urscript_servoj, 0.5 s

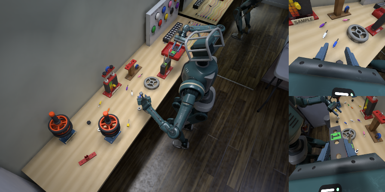R joints 74 114 -67 133 -28 63 -69, 278 -266 304, 21 82 -54, 97 -24 1, 44. L joints 9 62 -22 117 90 -41 143, 442 197 109, 45 -71 -54, -84 -54 0, 53. Torso joints 372. Base. Camera 80 1146 1521, 20 -55 -81, -95 -32 -1
servoj([1.2983, 1.9928, -1.1763, 2.3155, -0.4919, 1.0987, -1.2076]) # right
rq_move(153) # right
servoj([0.1523, 1.0881, -0.3919, 2.0471, 1.5788, -0.7221, 2.5028]) # left
rq_move(132) # left
set_torso([0.372])
set_base([0.000, 0.000, 0.0000])

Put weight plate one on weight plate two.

servoj([1.2610, 1.8691, -1.1496, 2.2321, -0.5357, 1.0750, -1.1707]) # right
rq_move(176) # right
servoj([0.1509, 1.0889, -0.3913, 2.0474, 1.5797, -0.7210, 2.5017]) # left
